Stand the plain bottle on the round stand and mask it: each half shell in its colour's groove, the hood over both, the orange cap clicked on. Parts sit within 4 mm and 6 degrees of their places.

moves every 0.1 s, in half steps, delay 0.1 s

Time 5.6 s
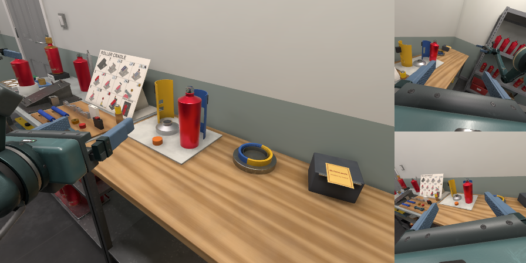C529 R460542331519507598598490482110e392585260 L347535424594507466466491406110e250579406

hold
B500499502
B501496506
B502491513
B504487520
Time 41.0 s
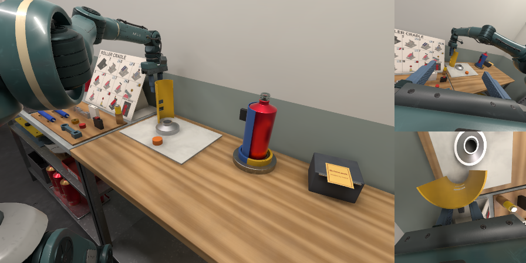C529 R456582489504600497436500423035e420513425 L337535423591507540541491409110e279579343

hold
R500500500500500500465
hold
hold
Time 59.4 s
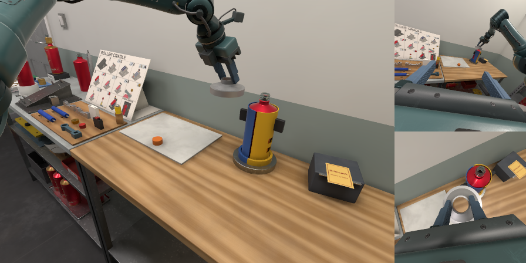C529 R526545408542584534564499423041e428486380 L321535377588507547548491413110e270579292

R505494495500502500500
hold
hold
hold
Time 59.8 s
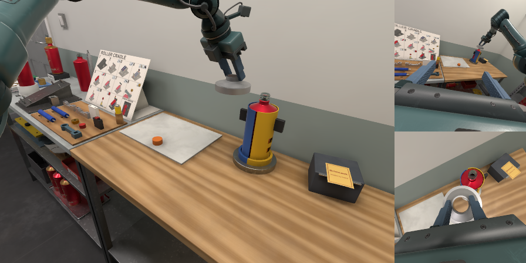C529 R528542405543584532562499421041e430485380 L321535377588507547548491413110e270579292

R524500505e526498498
R551502509e553504501
R583504513e582514499
R598504518e597524495
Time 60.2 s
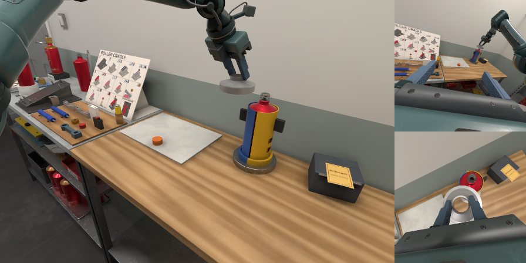C529 R533543406543584532562499421041e435486380 L321535377588507547548491413110e270579292

R589506515
R570510511
R542524507
R519540504
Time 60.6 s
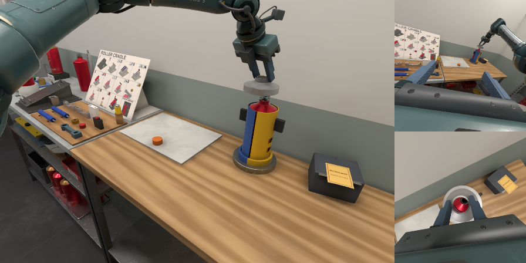C529 R552544409543585532562499421041e453491379 L321535377588507547548491413110e270579292

R505550503
R500552500e507512503
R500544498e506508501
R500534498
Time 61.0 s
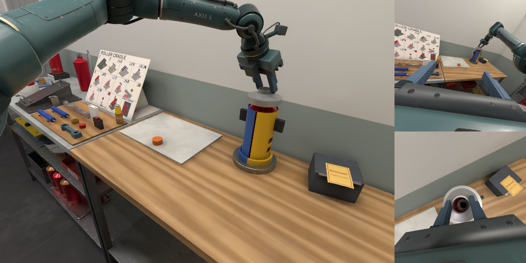C529 R554554410543584532562499421041e456496379 L321535377588507547548491413110e270579292

R500528500
R500526500
R500516500
hold
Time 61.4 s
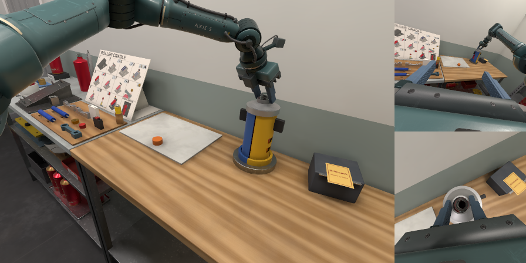C529 R554561410543584533562499421041e457498380 L321535377588507547548491413110e270579292

hold
R500508500498500500522
hold
hold
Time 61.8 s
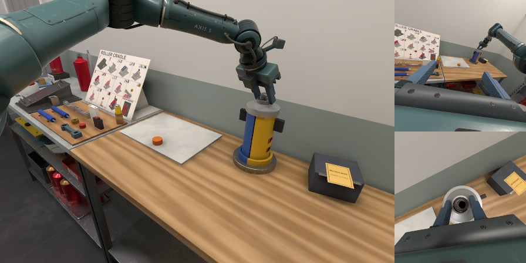C529 R554561410543584533562500421046e457498380 L321535377588507547548491413110e270579292

hold
R498494498
R490476494
R481456486502500500500
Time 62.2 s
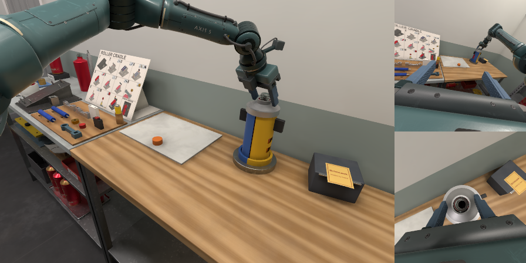C529 R554561409543584533562499421063e457498380 L321535377588507547548491413110e270579292

R469446480
R456450479500498500500
R438472487500492500500e444458498
R421498495500488500500e436462498
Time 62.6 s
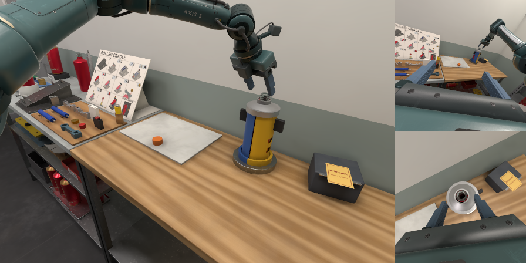C529 R548552406543584534562500422063e450491380 L321535377588507547548491413110e270579292

R407524504498484500500e433474500
R400544510498480502503
R399556516498480502500
R401560517498480502500
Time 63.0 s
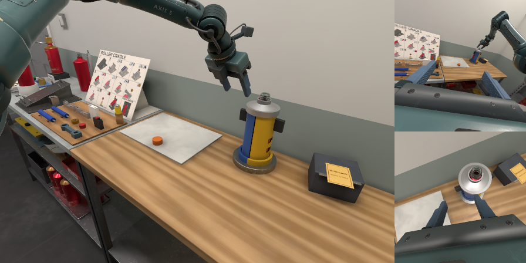C529 R529555407539584538571500429067e435485380 L321535377588507547548491413110e270579292

R404562521498478500500
R405564523498478500500
R405566525498478502500e453514502
R405566525498478502500
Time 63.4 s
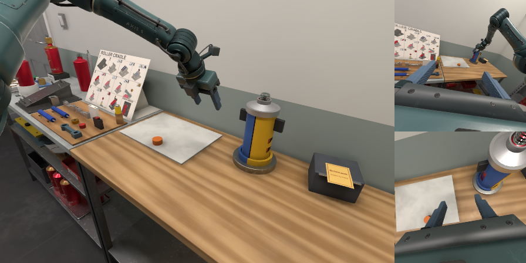C529 R508568411532584543581499441066e423487381 L321535377588507547548491413110e270579292

R407564526498478502500
R408564528498480500500
R408564528500480500500
R406564527500482502500
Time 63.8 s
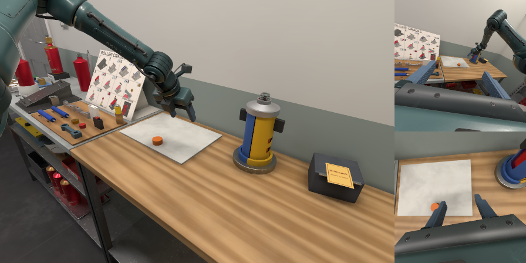C529 R488582418524585547589499455066e412492382 L321535377588507547548491413110e270579292

R406562529498482502500
R412560529498482502500
R429550524500486500500
R450536517500488500500
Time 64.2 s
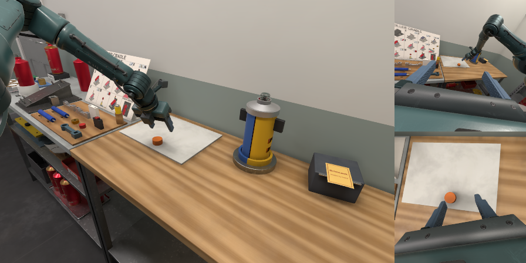C529 R468595424517585549594500467066e401501381 L321535377588507547548491413110e270579292

R473518510
hold
hold
hold
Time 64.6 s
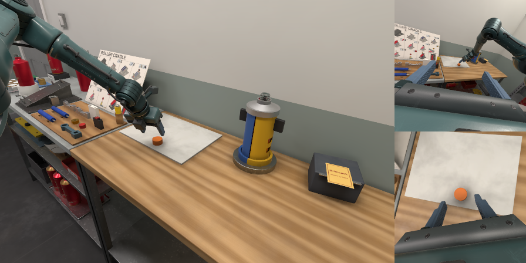C529 R462600426515585550596500472066e398505381 L321535377588507547548491413110e270579292

hold
hold
R502500502
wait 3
R503518512500500500497
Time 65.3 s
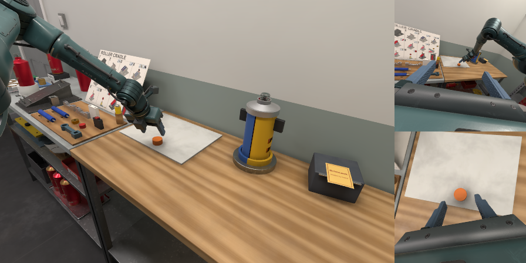C529 R462600427515585550596500472066e398505381 L321535377588507547548491413110e270579292

R505536521500500500494
R506548527
R506546527
R507538523e508542508
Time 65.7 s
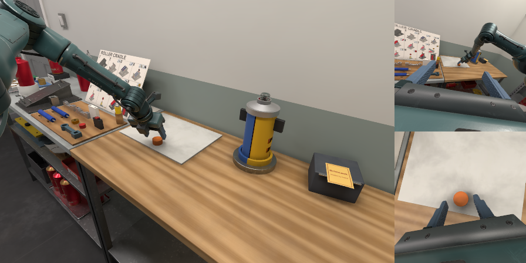C529 R463607431515585550596500472060e400510383 L321535377588507547548491413110e270579292

R504528518500498502500e497542503
R500516510
R498506502500500500500
hold
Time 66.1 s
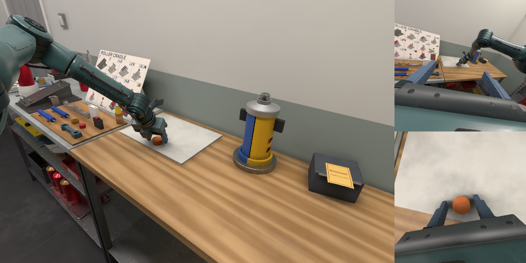C529 R464612434514585550596500473060e401518384 L321535377588507547548491413110e270579291

R500498500500500500460
R502498500500500500460
R502500500500500500460
R500500500500500500460
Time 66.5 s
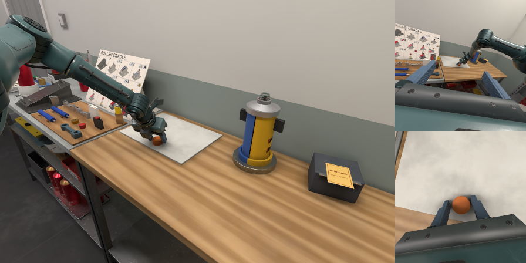C529 R464612434514585550596500473045e401518384 L321535377588507547548491413110e270579291

R500500500500500500460
hold
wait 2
R500478500
R504452499
